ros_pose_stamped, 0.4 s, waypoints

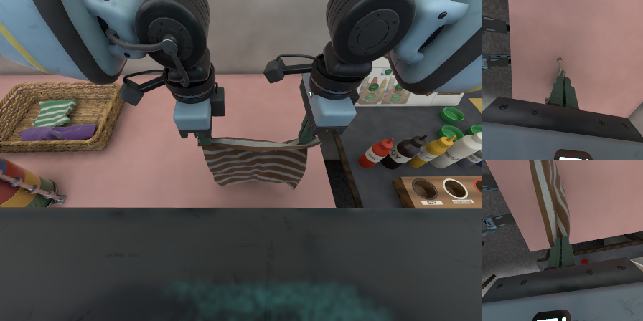R 386 -129 1046, 0 1 -100, 100 3 0, 2. L 384 73 1041, 1 1 -100, 100 3 1, 2. Base. Head 0 60. Camera 150 0 1354, 50 0 -87, 0 -100 0
right_pose: {position: {x: 0.3855, y: -0.1293, z: 1.0464}, orientation: {x: -0.698, y: -0.716, z: -0.003, w: 0.003}}
right_gripper: {position: 0.0015}
left_pose: {position: {x: 0.3844, y: 0.0727, z: 1.0413}, orientation: {x: -0.696, y: -0.718, z: -0.006, w: 0.000}}
left_gripper: {position: 0.0024}
base: {forward: 0.0000, left: 0.0000, turn_left: 0.000}
head: {pan: 0.002, tilt: 1.048}

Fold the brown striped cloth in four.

right_pose: {position: {x: 0.3847, y: -0.1270, z: 1.0576}, orientation: {x: -0.698, y: -0.716, z: -0.003, w: 0.003}}
right_gripper: {position: 0.0027}
left_pose: {position: {x: 0.3839, y: 0.0751, z: 1.0537}, orientation: {x: -0.696, y: -0.718, z: -0.006, w: 0.001}}
left_gripper: {position: 0.0031}
base: {forward: -0.0001, left: 0.0000, turn_left: 0.000}
